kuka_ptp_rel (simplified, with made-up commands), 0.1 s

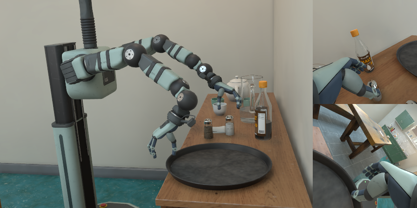R joints 107 9 -15 57 34 -78 115, 487 -429 850, 2 1 -100, -95 -31 -2, 54, tips 12 6 105, 18 73 105, 3 73 105, -11 73 102. L joints 108 -7 36 54 11 -7 7, 691 -85 927, 5 -50 -86, -100 2 -7, 64, tips 13 -1 105, 18 -78 106, 3 -78 105, -10 -78 102. Torso joints 692. Camera 772 -1502 1295, -26 94 -23, 97 25 -8

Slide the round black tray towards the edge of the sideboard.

R: PTP_REL {A1 0.12, A2 0.69, A3 1.26, A4 1.43, A5 0.36, A6 2.05, A7 0.25}
R: GRIP(54.4)
L: PTP_REL {A1 -1.19, A2 -0.22, A3 -0.33, A4 -0.38, A5 -0.43, A6 0.77, A7 -0.18}
L: GRIP(64.6)
